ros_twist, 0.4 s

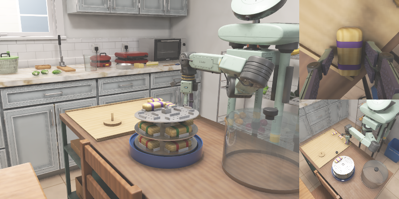R 459 -114 36, 0 0 -100, -79 -61 0, 54. Base. Camera 1287 826 417, -53 -81 -26, -84 55 0

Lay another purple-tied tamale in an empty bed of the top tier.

twist: {linear: {x: 0.000, y: 0.000, z: 0.001}, angular: {x: 0.00, y: 0.00, z: 0.00}}
gripper: {position: 0.035}
cmd_vel: {linear: {x: 0.000, y: 0.000}, angular: {z: 0.000}}
